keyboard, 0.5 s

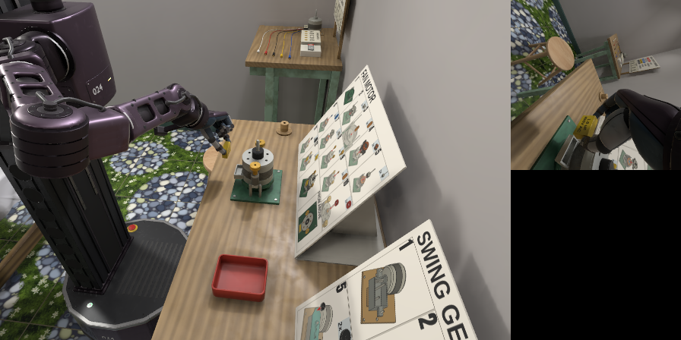R -75 473 684, 49 87 -10, 19 0 98, 22, tips 12 14 105, 12 61 106, 5 37 57, -8 34 51, -18 34 46. Base. Camera 578, 0 63 78, 100 0 0

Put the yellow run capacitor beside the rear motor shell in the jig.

> d18 f11 s23 q3 x15 thumb 1 4 -1 index 0 -2 0 middle 0 0 2 ring 0 0 1 little 0 0 3
